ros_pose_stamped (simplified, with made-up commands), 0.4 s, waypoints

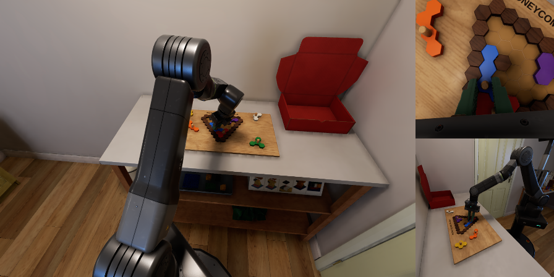R 383 -551 47, 38 -2 -93, -7 -100 0, 20. Camera -108 -57 656, 53 -47 -71, -66 -75 0
pose: {position: {x: 0.3829, y: -0.5507, z: 0.0475}, orientation: {x: 0.981, y: -0.033, z: 0.193, w: 0.004}}
gripper: {position: 0.0201}

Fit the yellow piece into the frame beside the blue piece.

pose: {position: {x: 0.4167, y: -0.5461, z: 0.0849}, orientation: {x: 0.981, y: -0.023, z: 0.195, w: 0.004}}
gripper: {position: 0.0281}
